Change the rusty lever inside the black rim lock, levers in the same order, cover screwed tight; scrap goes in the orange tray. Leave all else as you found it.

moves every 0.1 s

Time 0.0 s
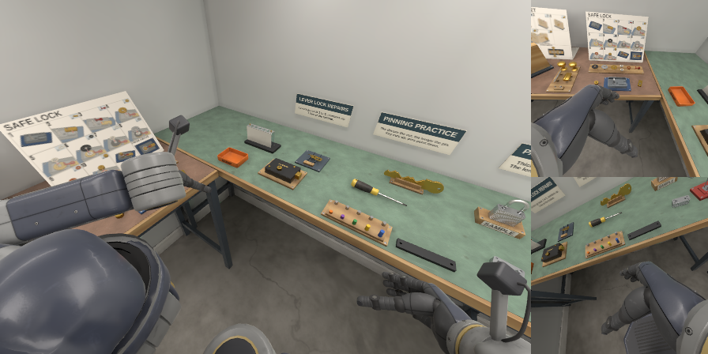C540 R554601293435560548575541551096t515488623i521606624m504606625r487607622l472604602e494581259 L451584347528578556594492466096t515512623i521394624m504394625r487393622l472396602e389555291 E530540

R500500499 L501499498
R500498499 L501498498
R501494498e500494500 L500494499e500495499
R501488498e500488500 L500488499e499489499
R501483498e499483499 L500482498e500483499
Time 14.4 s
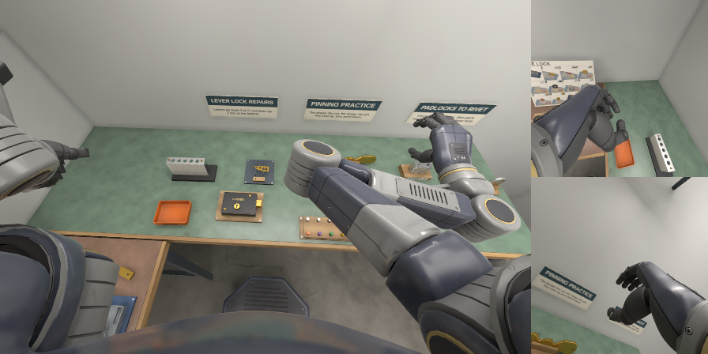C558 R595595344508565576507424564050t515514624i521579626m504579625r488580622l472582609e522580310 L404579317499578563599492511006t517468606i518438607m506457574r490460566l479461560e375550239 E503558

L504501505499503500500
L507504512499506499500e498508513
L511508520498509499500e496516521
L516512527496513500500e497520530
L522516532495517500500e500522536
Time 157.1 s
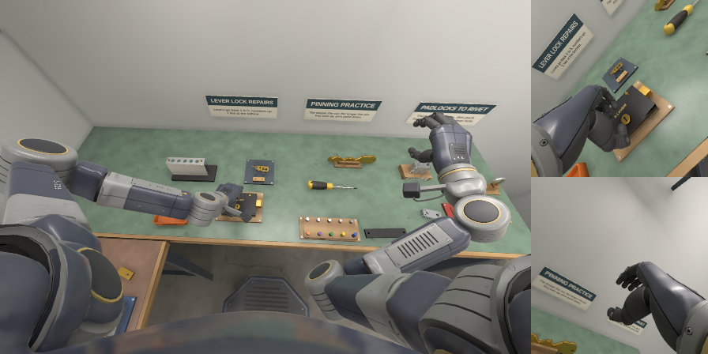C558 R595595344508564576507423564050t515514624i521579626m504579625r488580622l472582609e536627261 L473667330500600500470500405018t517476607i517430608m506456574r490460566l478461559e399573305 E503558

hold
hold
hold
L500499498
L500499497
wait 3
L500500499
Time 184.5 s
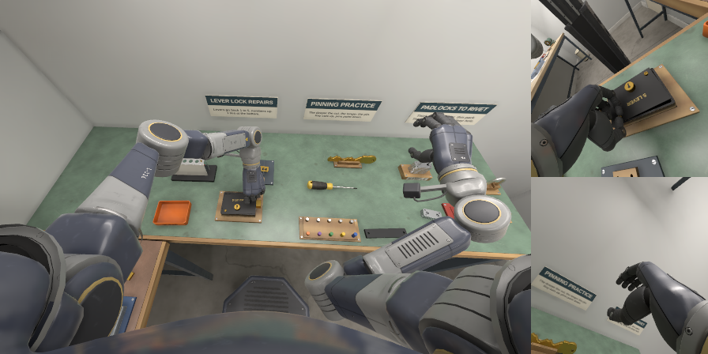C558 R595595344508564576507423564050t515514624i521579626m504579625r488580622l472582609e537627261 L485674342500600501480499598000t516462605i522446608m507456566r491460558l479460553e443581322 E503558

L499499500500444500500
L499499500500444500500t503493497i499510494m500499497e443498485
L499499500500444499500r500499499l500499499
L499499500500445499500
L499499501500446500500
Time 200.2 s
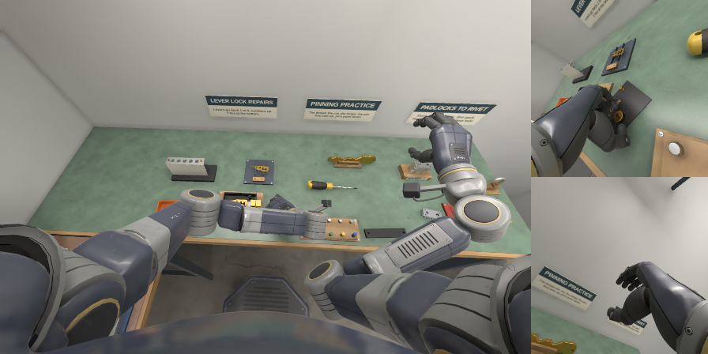C558 R595595344508564576507423564050t515514624i521579626m504579625r488580622l472582609e536627261 L512682326488599502559509420018t516476607i517429608m506457568r490459559l478460554e460611300 E503558

Lm500500506r500500504l501501505
Lm500500505r500500502
Lr500500502l501501504
Lr500500502
Lr500500502
Lr500500502
hold
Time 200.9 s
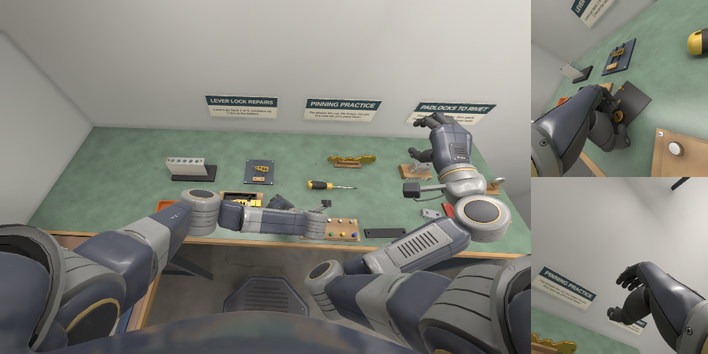C558 R595595344508564576507423564050t515514624i521579626m504579625r488580622l472582609e536627261 L512682326488599502560509420019t517477606i517429608m506457574r490459566l479461560e460611300 E503558

Lr500501501
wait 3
L499498499
L499494499
L499487500
L498481500
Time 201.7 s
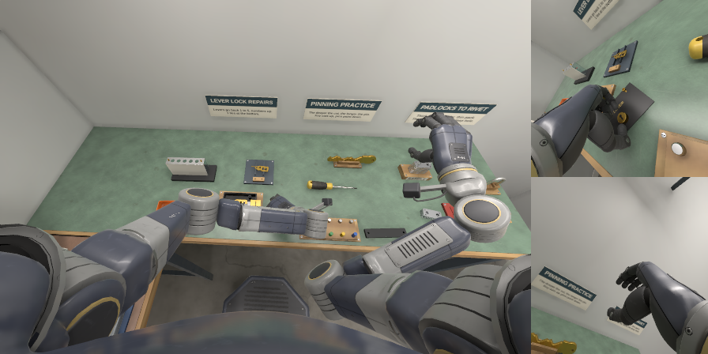C558 R595595344508564576507423564050t515514624i521579626m504579625r488580622l472582609e536627261 L512678326488599502560509420019t517477606i517429608m506457574r490460566l479461560e460611301 E503558

L497478500500501500500
L496479500500503499500
L490483501499509499500e479495508
L483488503499515498500e466495509
L475491505498522497500e450493507
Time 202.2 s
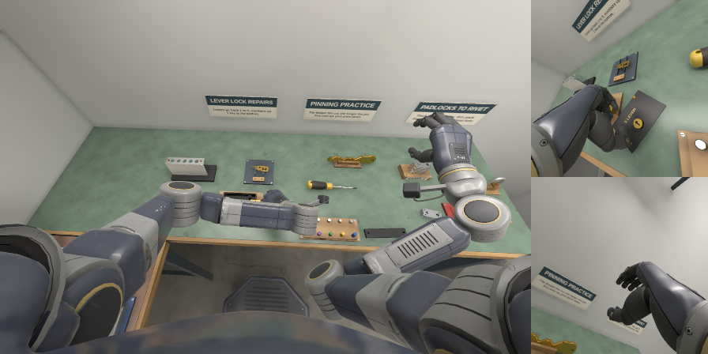C558 R595595344508564576507423564050t515514624i521579626m504579625r488580622l472582609e536626261 L507669327491600502545506411019t517477606i517429608m506457574r490460566l479461560e449608304 E503558

L470491507498527496500e438487505
L467491507498530496500e433478504
L467493506497529496500e435471502
L473494505497524497500e447470500
L480495503498518497500e461474498
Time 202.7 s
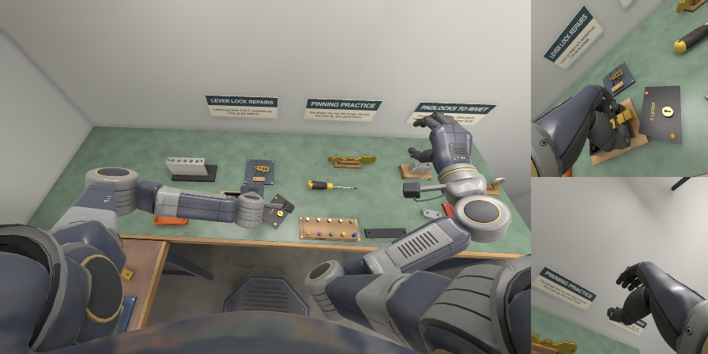C558 R595595344508564576507423564050t515514624i521579626m504579625r488580622l472582609e537627261 L492665331499600500496500400019t517477606i517429608m506457574r490460566l479461560e417597305 E503558

L488497501499511498500
L494498501500505499500
L498498500500502500500
hold
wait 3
L501500500
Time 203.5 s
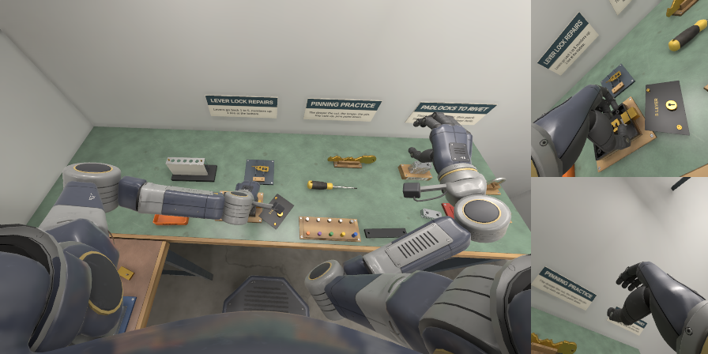C558 R595594344508564576507423564050t515514624i521579626m504579625r488580622l472582609e537627261 L489665331500600500488500401019t517477606i517429608m506457574r490460566l479461560e410592305 E503558

hold
hold
hold
Lt500500502i500499502
Lt501505509i499492510
Lt501517517i498479516
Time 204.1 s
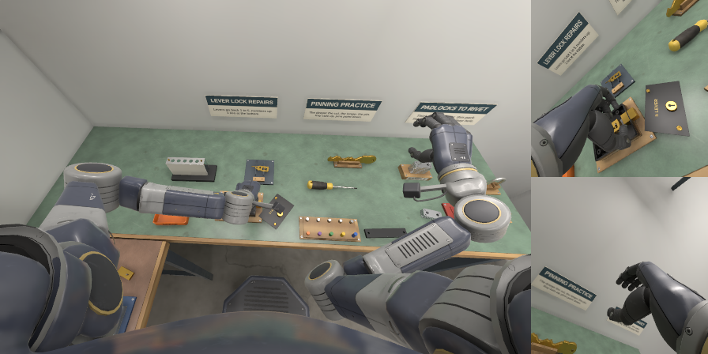C558 R595595344508564576507423564050t515514624i521579626m504579625r488580622l472582609e537627261 L490665332500600500488500401025t518480612i516423616m506457574r490460566l479461560e411592305 E503558

Lt501528515i499473512
Lt499527507i500479505
Lt498518500
Lt497508499i500495499
Li500497499
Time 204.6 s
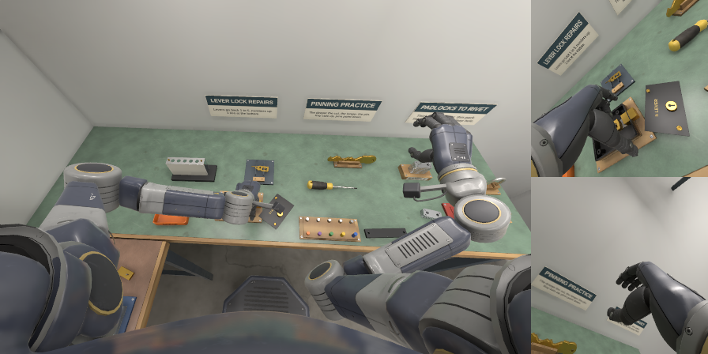C558 R595595344508564576507423564050t515514624i521579626m504579625r488580622l472582609e537627261 L490665332500600500488500401070t515511623i515396624m506457574r490460566l479461560e410592305 E503558

hold
Lt500496501i500504501
L496500500500499500500t500486502i500515502
L491501501t500484501i500516501
L480504504502497500500t500487500i500512500
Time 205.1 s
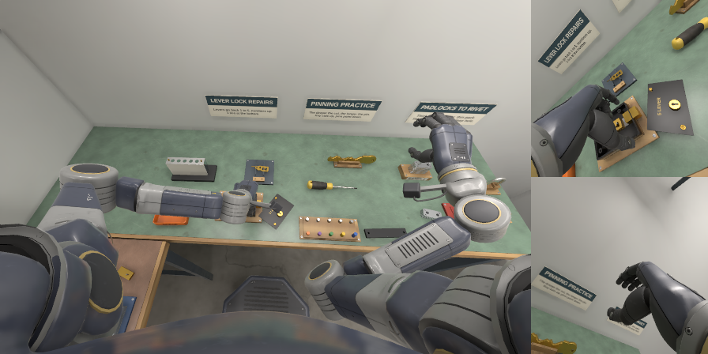C558 R595595344508564576507423564050t515514624i521579626m504579625r488580622l472582609e536627261 L487665332500600500490500401049t515497625i515410625m506457574r490460566l479461560e409591304 E503558

L468506508503495500500t500490500i500511500e479493488
L470505507502496500500t500487500i500512500
L479503505501497500500t500487500i500512500
L490502502t500490500i500505500
L497501500t500498500i500505500
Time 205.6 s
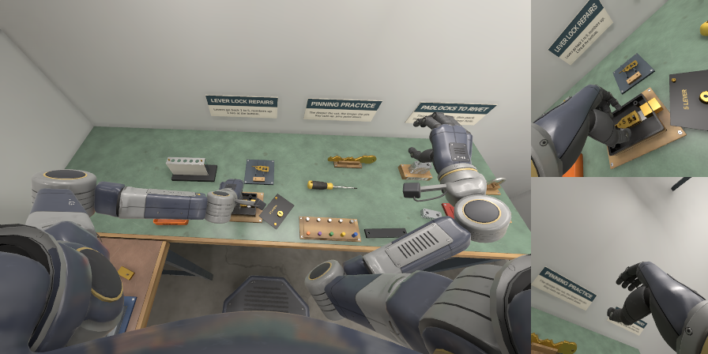C558 R595594344508564576507423564050t515514624i521579626m504579625r488580622l472582609e537627261 L476668336500600503495503400025t515481625i515425625m506457574r490460566l479461560e401589299 E503558

Lt500498500
Lt500500499i500502500
L500499499t500493499i500506499m500500499r500500499l500500499
Lt500496500i500503500m500499500r500499500l500499500
Lt500495499i500506499
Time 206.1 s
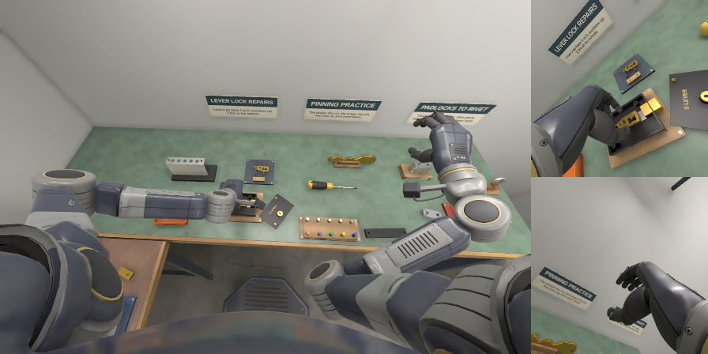C558 R595594344508564576507423564050t515514624i521579626m504579625r488580622l472582609e537627261 L476668336500600503495503400018t515476624i515430625m506457573r490460566l479461559e401589299 E503558

Lt500501500i500499500m500500501r500500501l500500501
Lt500497500i500503500r500501500l500501500
Lt501492499i501508499m500500498r500500497l500500498
Lt500501500i500499500m500500499r500500499l501500500
Lm500500501r500500501
Lt499505501l500500501
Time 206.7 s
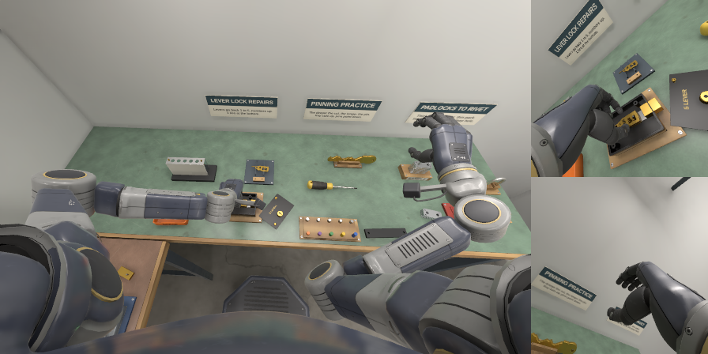C558 R595594344508564576507423564050t515514624i521579626m504579625r488580622l472582609e537627261 L476668336500600503495503400015t515474624i516432625m506457573r490460565l479461559e401589299 E503558

hold
hold
L500503499
L500507499500501500500
L500509500
L500509500
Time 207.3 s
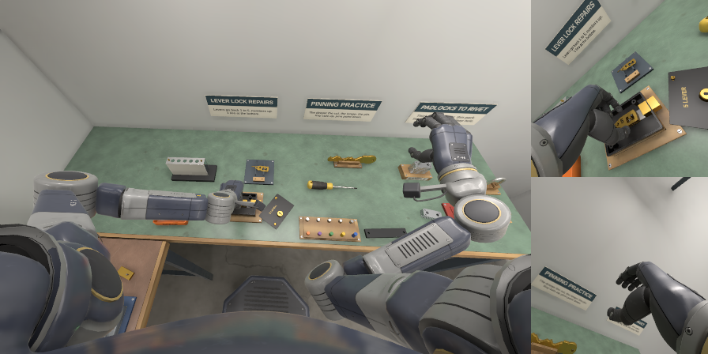C558 R595594344508564576507423564050t515514624i521579626m504579625r488580622l472582609e537627261 L476670336500600503495503400018t515477624i515430625m506457574r490460566l478461560e401590299 E503558

L500508499
L500507499
L500505499
L500503499
hold
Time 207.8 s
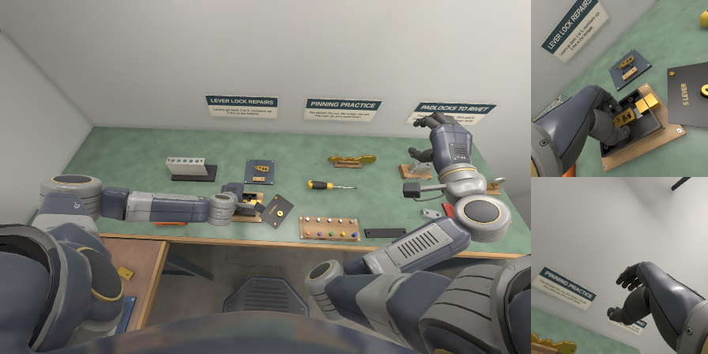C558 R595594344508564576507423564050t515514624i521579626m504579625r488580622l472582609e537627261 L476674336500600503495503400018t515477624i515430625m506457574r490460566l478461560e402592298 E503558

L500500499
Lt500498500
Lt500494500i499503500
hold
Lt500495500i500504500
Lt500501500i500504500
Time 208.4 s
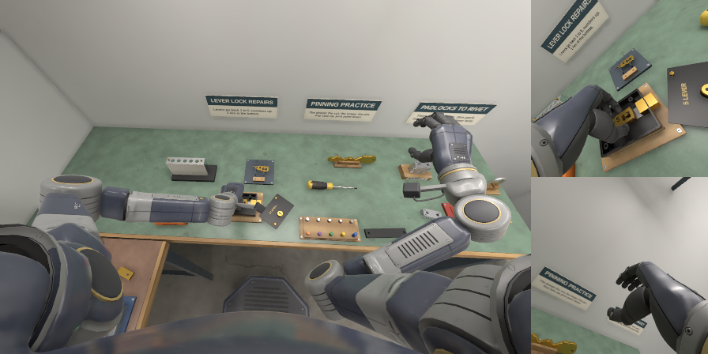C558 R595594344508564576507423564050t515514624i521579626m504579625r488580622l472582609e537627261 L476674336500600503495503400012t515472625i515433625m506457574r490460566l478461560e402592298 E503558

Li500502500
Lt500495499i500503499m500500499r500500499l500500499
Lt501492499i501504499m500500497r500500497l501500497
Li501505499
Lm500500497r500500497l501500497
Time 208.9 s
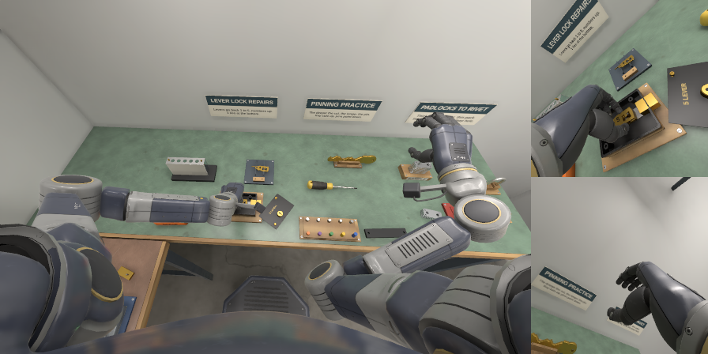C558 R595594344508564576507423564050t515514624i521579626m504579625r488580622l472582609e537627261 L476674336500600503495503400011t515471625i515434625m506457572r490460564l479461557e402592298 E503558

Lm500500497r500500497
Lm500500497l500499498
Lm500500497r500499498
hold
hold
L500498499m500499499r500499498l500499499
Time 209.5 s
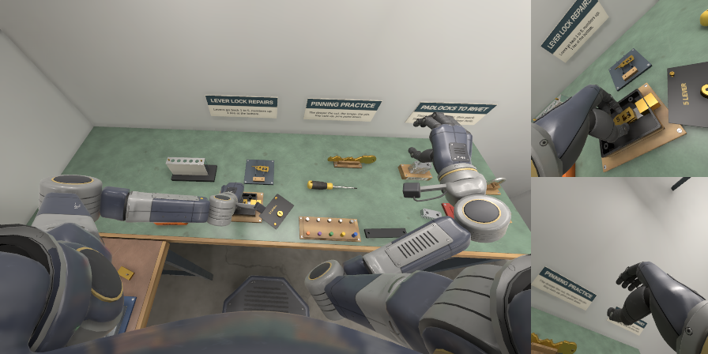C558 R595594344508564576507423564050t515514624i521579626m504579625r488580622l472582609e537627261 L476674336500600503495503400011t515471625i515434625m507457567r490459560l479460555e402592298 E503558

L500496499
L500495499
L500493499e499495503
L500491499e499493504
L501490499
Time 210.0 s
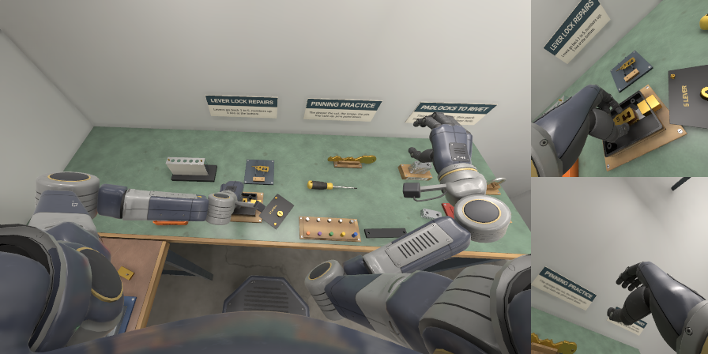C558 R595595344508564576507423564050t515514624i521579626m504579625r488580622l472582609e537627261 L476671336500600503495503400011t515471625i515434625m507456567r490458559l478459554e402590299 E503558

L501489500
L504491505
L507496512
L514499523e515500514
L521500534e524500520
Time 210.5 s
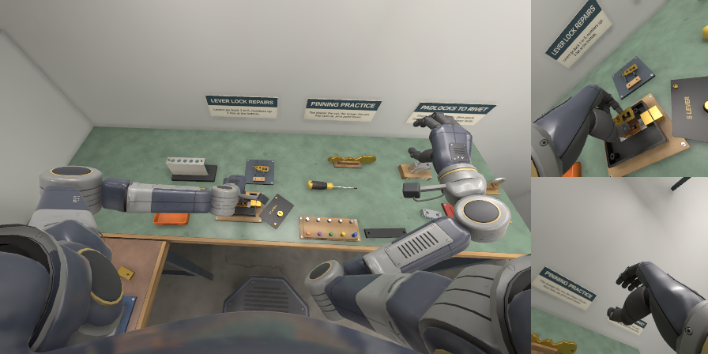C558 R595594344508564576507423564050t515514624i521579626m504579625r488580622l472582609e537627261 L479668342500600503495503400011t515471625i515434625m507456567r490458559l478459554e405589302 E503558

L526499541e530500522
L527499543501499500500e532498522
L523499537e529498518
L518499528e523499512
L510502516e516501507
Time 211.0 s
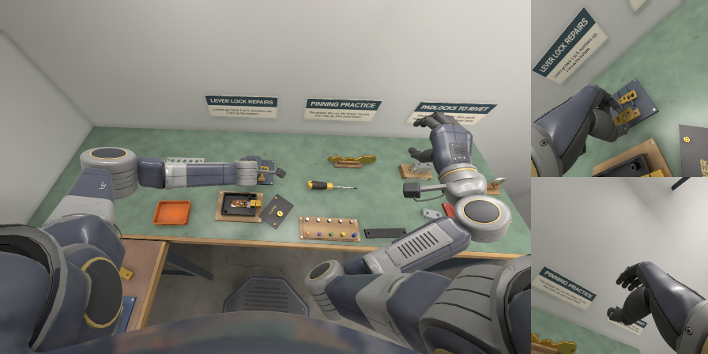C558 R595595344508564576507423564050t515514624i521579626m504579625r488580622l472582609e536627261 L491668362500600503496503400011t515471625i515434625m507456567r490458559l478459554e420588312 E503558

L504507506
L500512501
L500515500
L500514499
L499510499
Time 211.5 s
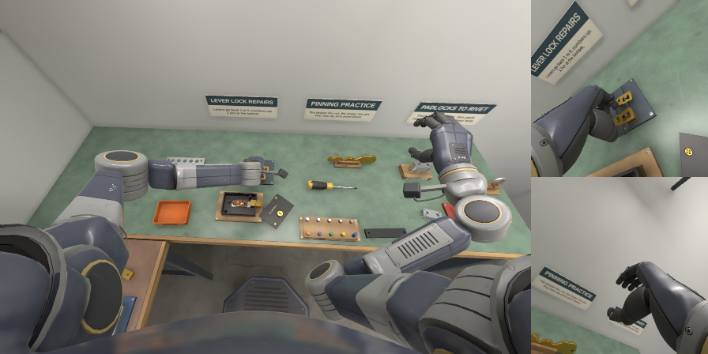C558 R595594344508564576507423564050t515514624i521579626m504579625r488580622l472582609e537627261 L493674364500600503495503400011t515471625i515434625m507456567r490458559l478459554e423591312 E503558

L499506499
L500503499
L500501499
Lt499495499
hold
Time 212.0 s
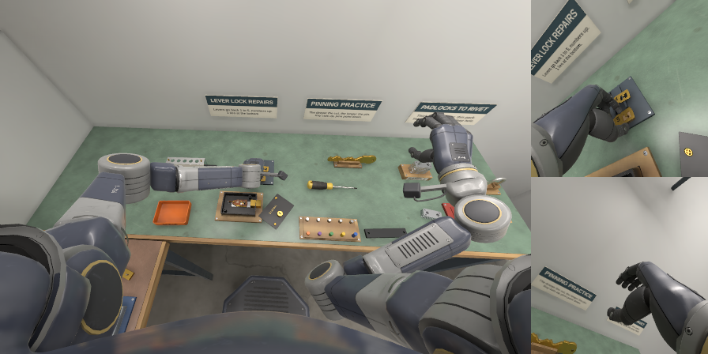C558 R595594344508564576507423564050t515514624i521579626m504579625r488580622l472582609e537627261 L493676364500600503495503400011t515471625i515434625m507456567r490458559l478459554e424593312 E503558

hold
Lt500496499i500504499
Lt501499500i500501500
Lt501501500i500499500
Lt500503500i500497500
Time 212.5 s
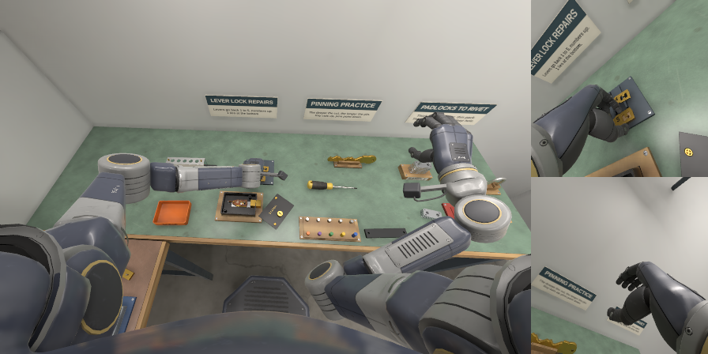C558 R595594344508564576507423564050t515514624i521579626m504579625r488580622l472582609e537627261 L493676364500600503496503400013t515472625i515433626m507456567r490458559l478459554e424593312 E503558

Lt500504500i500496500
hold
Lt500503500i500499500m500501503r500501503l500500502
Li500501500m500501505r500502503
Lm500500506r500502503l501502503
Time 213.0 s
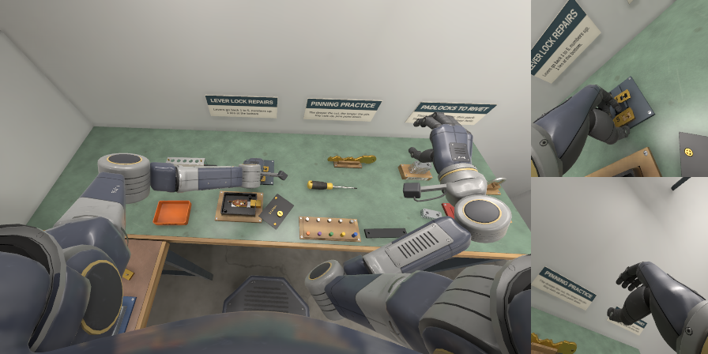C558 R595594344508564576507423564050t515514624i521579626m504579625r488580622l472582609e537627261 L493676364500600503496503400018t514476625i515429625m507457569r490460561l478459555e424593312 E503558

Lt501500500m500500502r500501503l501502503
Lm500500502l500502503
Lm500500502r500500502l500500502
Ll500500502
Lr500499501
L500496499r500499501
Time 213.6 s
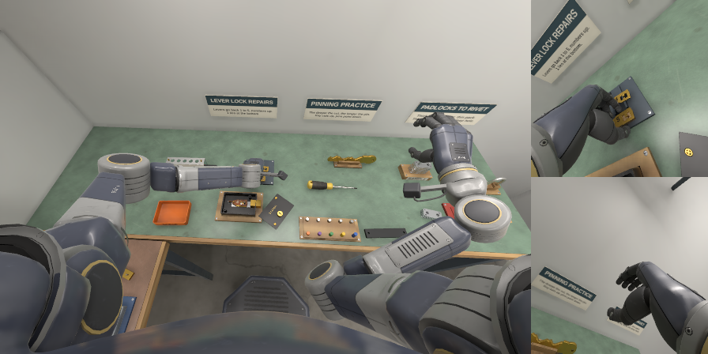C558 R595594344508564576507423564050t515514624i521579626m504579625r488580622l472582609e537627261 L493676364500600503496503400018t515477625i515430626m507457574r491461565l479461560e424593312 E503558

L500490499e498493503
L499482499e496489505
L499478497e494489504
L498483495e493492501
L494490489e491496498
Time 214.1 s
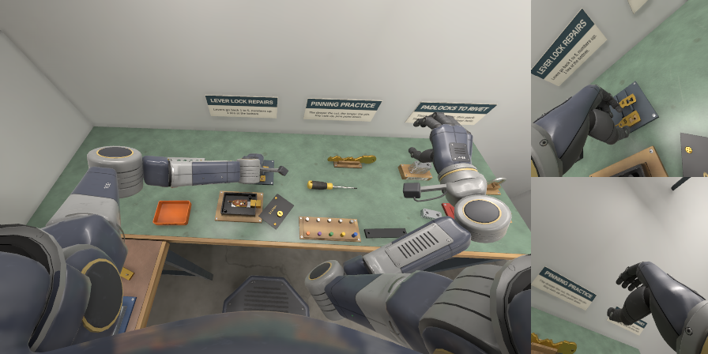C558 R595595344508564576507423564050t515514624i521579626m504579625r488580622l472582609e536627261 L492668364500600503496503400018t515477625i515430626m507457574r491460565l479461560e421588313 E503558

L487496478e483500492
L480499467e475502486
L474500457e470503480
L472500453e468502477
L476500457e473501479
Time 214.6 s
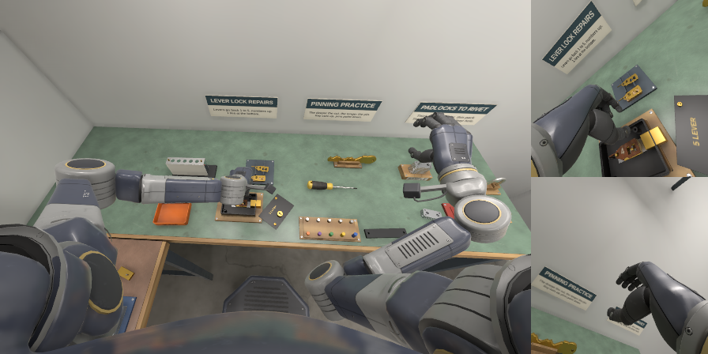C558 R595595344508564576507423564050t515514624i521579626m504579625r488580622l472582609e537627261 L481667345500600504495504400018t515477625i515430626m507456574r491460565l479461560e407589304 E503558

L482500467e480500483
L489500480e489499490
L495500490
hold
hold
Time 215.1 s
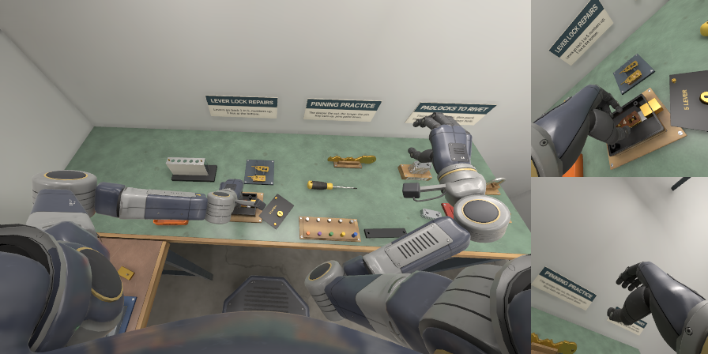C558 R595595344508564576507423564050t515514624i521579626m504579625r488580622l472582609e537627261 L476668336500600503496503400018t515477625i515430626m507456574r491460565l479461560e401589299 E503558

hold
hold
L499504499500499500500
L499509500500498500500
L500511500500497500500
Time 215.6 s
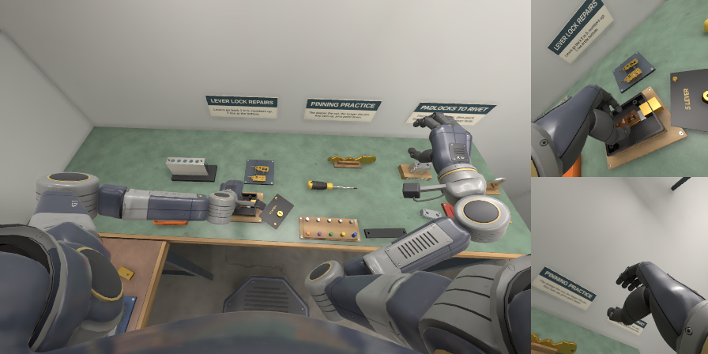C558 R595595344508564576507423564050t515514624i521579626m504579625r488580622l472582609e537627261 L476670336500600503498503400018t515477625i515430626m507456574r491460565l479461560e402590298 E503558

L501511500
L500509499500499500500
L500508499
L500505499
L500502499
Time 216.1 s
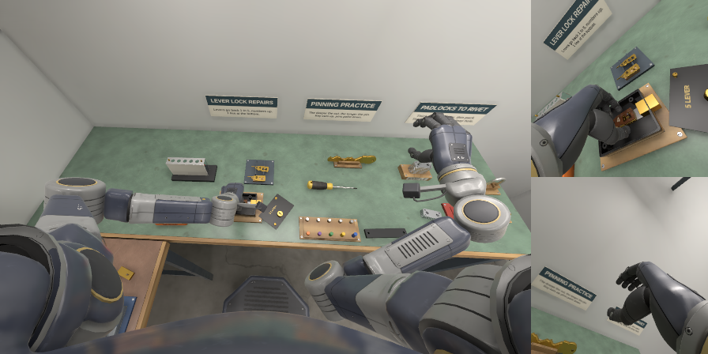C558 R595595344508564576507423564050t515514624i521579626m504579625r488580622l472582609e537627261 L476675336500600503499503400018t515477625i515430626m507456574r491460565l479461560e403594297 E503558

hold
L500500499
Lt500493500i500505500
hold
Lt500493500i500506500
Lt500498499i500501499
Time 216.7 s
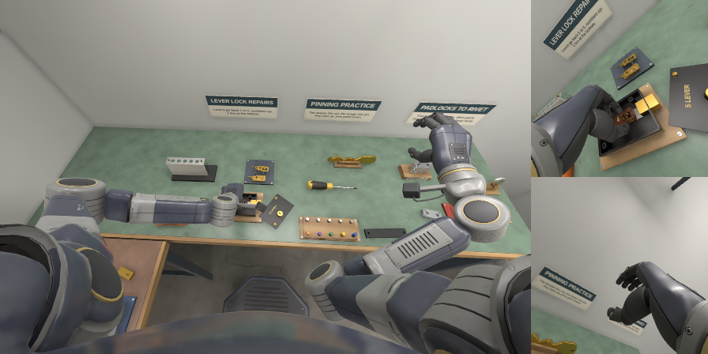C558 R595595344508564576507423564050t515514624i521579626m504579625r488580622l472582609e537627261 L476675336500600503499503400012t515472625i515434626m507456574r491460565l479461560e403594297 E503558

Lt500495498i501506498m500500499l500500499
Lt500493498i501507498m500500497r500500497l500500497
Ll501500497
Lm500500497r500500497
Lm500500497r499500497l501499498
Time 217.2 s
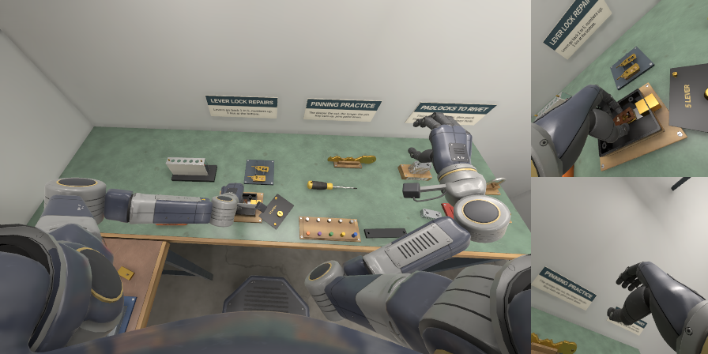C558 R595595344508564576507423564050t515514624i521579626m504579625r488580622l472582609e537627261 L476675336500600503499503400011t515471625i515435625m507456570r491460562l479461557e403594297 E503558

Lm500500497l500500498
hold
Lm500500498r500499498l500499498
L500498499
L500496499
L500494499
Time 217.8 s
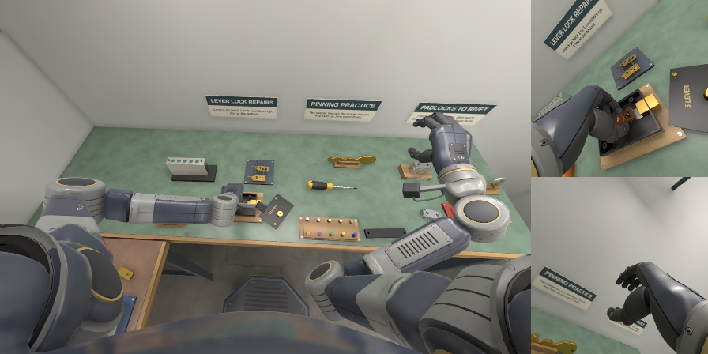C558 R595595344508564576507423564050t515514624i521579626m504579625r488580622l472582609e537627261 L476674336500600503499503400011t515471625i515434625m507456567r490459559l479459554e403594297 E503558

L500492499e499494504
L500488500e498492505
L500484499e497492504
L500481499e496492503
L499483498e495492501
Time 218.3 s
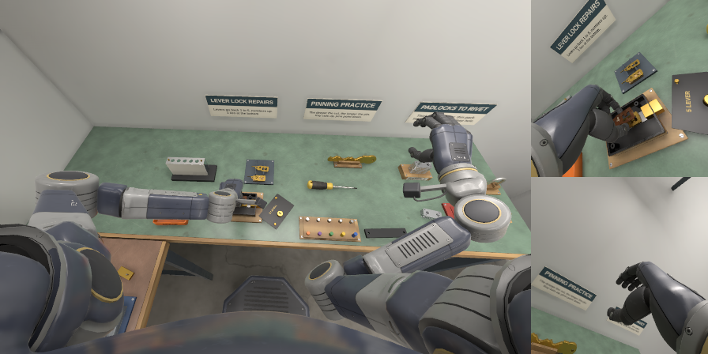C558 R595594344508564576507423564050t515514624i521579626m504579625r488580622l472582609e537627261 L475667336500600503499503400011t515471625i515434625m507456567r490459559l479459554e402589299 E503558

L497489498e495494499
L489494497e490492495
L478498495e482488489
L465499494e474482482
L454500492500501500500e467476474
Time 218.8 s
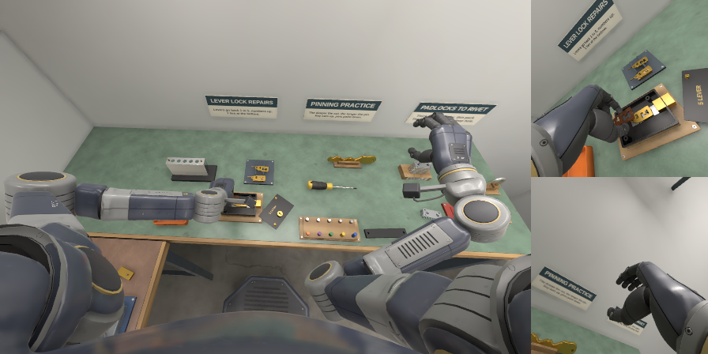C558 R595595344508564576507423564050t515514624i521579626m504579625r488580622l472582609e536627261 L466664334500600503499503400011t515471625i515434625m507456567r490459559l479459554e394584294 E503558

L447500490e465471467
L444500489500501500500e468469463
L444499489e472471458
L444499489500501500500e477477451
L446500490
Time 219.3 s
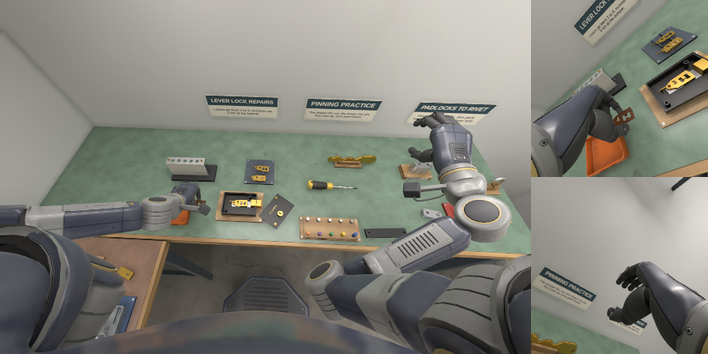C558 R595594344508564576507423564050t515514624i521579626m504579625r488580622l472582609e537627261 L436664329500600503497503400011t515471625i515434625m507456567r490459559l479459554e378569272 E503558

L448500490
L456499492500501500500
L467499494
L480500496
L491502498
